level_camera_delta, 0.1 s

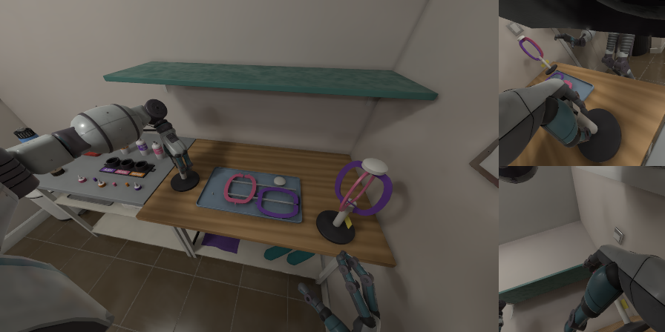R 180 472 127, -47 -8 88, 52 -83 20, 119, tips 21 -14 152, 30 130 154, 6 130 154. L -311 505 569, -1 100 0, -81 -1 59, 27, tips 23 -34 153, 34 -81 154, 9 -80 154. Base. Head 24 41. Camera 597, 0 66 75, 100 0 0

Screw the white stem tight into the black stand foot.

R499500499t500500500i500500500m500500500 L498499500501445499507t500504499i500496500m500497500 B500500500 E500500
